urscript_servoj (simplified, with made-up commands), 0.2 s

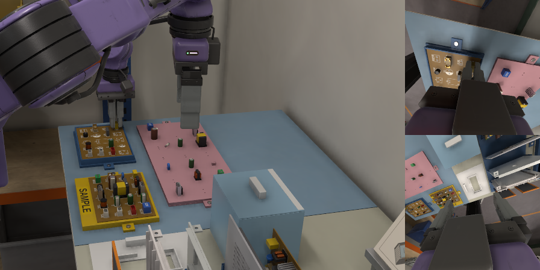R joints 154 54 49 114 90 112 -153, 413 -240 1115, 0 0 -100, -28 -96 0, 94. L joints 143 36 3 117 -47 -42 127, 427 328 838, 0 0 -100, 100 -9 0, 8. Torso joints 722. Base. Camera 106 -1045 1484, 35 83 -44, 93 -36 4
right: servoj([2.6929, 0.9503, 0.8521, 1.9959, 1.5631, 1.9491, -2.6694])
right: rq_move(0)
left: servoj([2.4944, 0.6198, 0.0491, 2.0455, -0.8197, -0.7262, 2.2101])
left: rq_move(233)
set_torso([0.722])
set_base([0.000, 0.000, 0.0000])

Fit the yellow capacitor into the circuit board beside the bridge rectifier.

left: servoj([2.4853, 0.6180, 0.0496, 2.0423, -0.8240, -0.7180, 2.2094])
left: rq_move(241)
set_base([0.000, 0.000, -0.0001])
